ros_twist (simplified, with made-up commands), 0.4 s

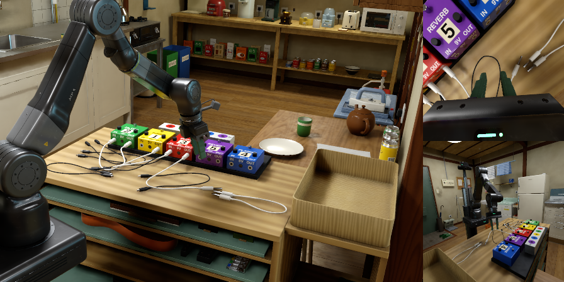R 637 -144 106, 24 -11 -97, -43 -90 0, 28. Base. Camera -536 -970 720, 77 52 -37, 57 -82 5

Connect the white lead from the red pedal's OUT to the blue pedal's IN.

twist: {linear: {x: -0.067, y: -0.121, z: -0.094}, angular: {x: 0.00, y: -0.01, z: -0.90}}
gripper: {position: 0.028}
cmd_vel: {linear: {x: 0.000, y: 0.000}, angular: {z: 0.000}}
